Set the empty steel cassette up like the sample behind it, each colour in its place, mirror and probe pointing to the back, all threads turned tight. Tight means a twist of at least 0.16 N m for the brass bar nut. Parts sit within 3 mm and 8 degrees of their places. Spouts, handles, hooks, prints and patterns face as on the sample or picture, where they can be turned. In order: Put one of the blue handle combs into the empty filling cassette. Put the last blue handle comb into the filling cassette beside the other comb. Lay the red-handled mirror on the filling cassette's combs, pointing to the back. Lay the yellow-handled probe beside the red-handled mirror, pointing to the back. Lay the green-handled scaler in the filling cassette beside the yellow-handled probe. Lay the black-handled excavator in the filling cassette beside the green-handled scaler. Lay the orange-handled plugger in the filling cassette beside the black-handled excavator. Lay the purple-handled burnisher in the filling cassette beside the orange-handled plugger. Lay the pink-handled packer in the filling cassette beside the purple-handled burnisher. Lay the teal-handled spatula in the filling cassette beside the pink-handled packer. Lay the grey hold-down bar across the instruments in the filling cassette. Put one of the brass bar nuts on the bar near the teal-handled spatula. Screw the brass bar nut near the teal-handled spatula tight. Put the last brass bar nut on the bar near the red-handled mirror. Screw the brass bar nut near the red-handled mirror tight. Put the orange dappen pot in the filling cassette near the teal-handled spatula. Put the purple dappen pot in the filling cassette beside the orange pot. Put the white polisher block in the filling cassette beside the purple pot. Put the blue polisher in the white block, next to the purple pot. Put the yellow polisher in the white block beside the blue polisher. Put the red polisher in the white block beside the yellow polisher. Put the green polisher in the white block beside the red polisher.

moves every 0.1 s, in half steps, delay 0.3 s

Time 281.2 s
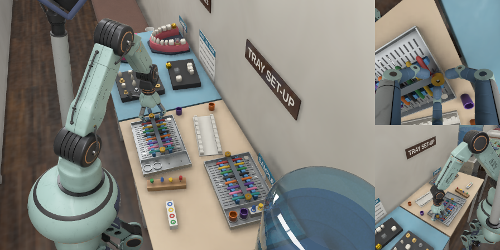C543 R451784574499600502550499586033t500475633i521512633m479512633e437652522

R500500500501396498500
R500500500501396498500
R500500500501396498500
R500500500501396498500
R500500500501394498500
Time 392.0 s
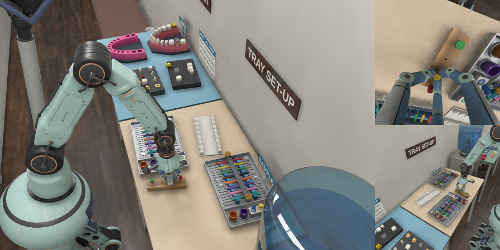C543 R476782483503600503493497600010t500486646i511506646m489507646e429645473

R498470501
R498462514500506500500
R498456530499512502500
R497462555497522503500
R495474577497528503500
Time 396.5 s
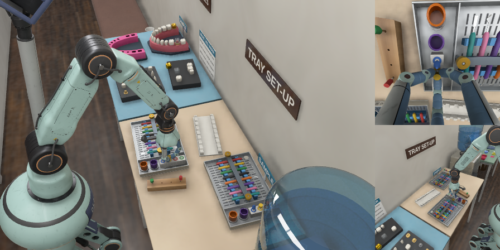C543 R474781511499600499530502595010t500486646i511506646m489506646e429648487

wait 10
Rt500505498i494497497m506496497
Rt500501500i499499500m501499500
Rt500498500i502501500m499501500
Rt500496500i503502500m497502500
hold
Ri502501500
Rt500499500i503502500m498501500
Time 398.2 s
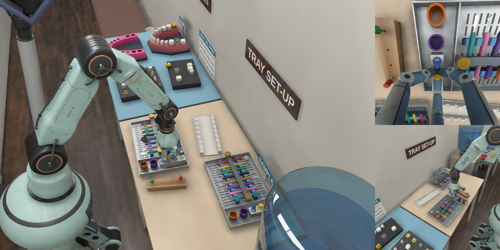C543 R474781511499600499530502595013t500485646i512507646m488507646e429648487

Rt500499500m498501500
Rm498501500
hold
hold
R500484500t500499501
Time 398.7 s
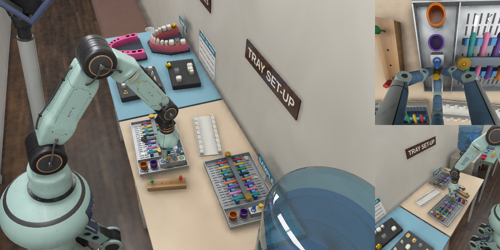C543 R474781511499600499530502595021t500481646i516509646m485509646e429648487

R501466498
R505444491
R510428478499498502500m499500501
R521436456499494502500
R533456435499490502500
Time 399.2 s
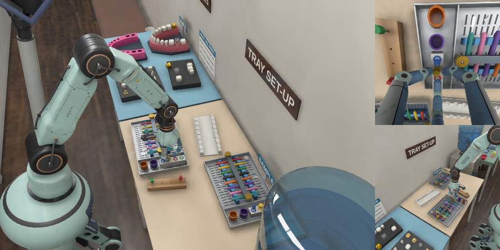C543 R474776510500600498530502595023t500480647i517509646m484510646e425644484

R539486420497490503500
R541514414497490503500
R535534429497490503500
R524544446
R513538470498496499500
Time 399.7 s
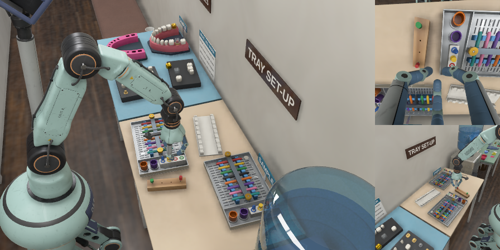C543 R481765494497600498524503597023t500480647i517509646m483510647e424642476

R506528487498498499500
R501514498
hold
hold
hold
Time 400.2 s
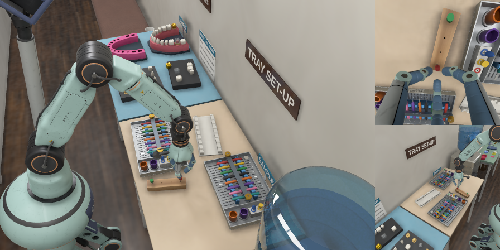C543 R486774484496600497519504598023t500480647i517509646m483510647e431647475

R500500500
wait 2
R500510500t500501500m501500500
R499520502
R499526502
R500526500
